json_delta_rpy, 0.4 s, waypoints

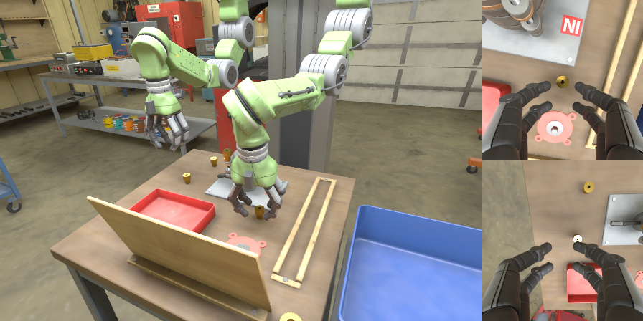R 452 -216 946, 0 0 -100, 0 100 0, 32, tips 18 -24 146, 18 24 147, -18 24 146, -18 -24 146. L 533 91 869, -16 -3 -99, -18 98 0, 36, tips 19 26 147, 18 -26 147, -18 -25 146, -18 25 146. Base. Camera 975 296 1251, -78 -42 -47, -45 89 -5

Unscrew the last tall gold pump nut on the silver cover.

{"right": {"position": {"x": 0.0, "y": 0.0, "z": 0.2}, "rotation": {"roll": 0.0, "pitch": -0.1, "yaw": 0.0}, "grip": 0.26, "thumb": {"thumb_x": 0.0, "thumb_y": -0.1, "thumb_z": 0.0}, "index": {"index_x": 0.0, "index_y": 0.7, "index_z": -0.3}, "middle": {"middle_x": 0.0, "middle_y": 0.1, "middle_z": -0.1}, "ring": {"ring_x": 0.0, "ring_y": -0.2, "ring_z": 0.0}}, "left": {"position": {"x": -0.8, "y": -0.1, "z": 5.1}, "rotation": {"roll": 1.7, "pitch": -9.2, "yaw": -0.1}, "grip": 0.29, "thumb": {"thumb_x": 0.0, "thumb_y": 0.1, "thumb_z": 0.0}, "middle": {"middle_x": 0.0, "middle_y": -1.1, "middle_z": 0.7}, "ring": {"ring_x": 0.0, "ring_y": 1.2, "ring_z": 0.7}}, "base": {"forward": -0.1, "left": 0.0, "turn_left": 0.0}}
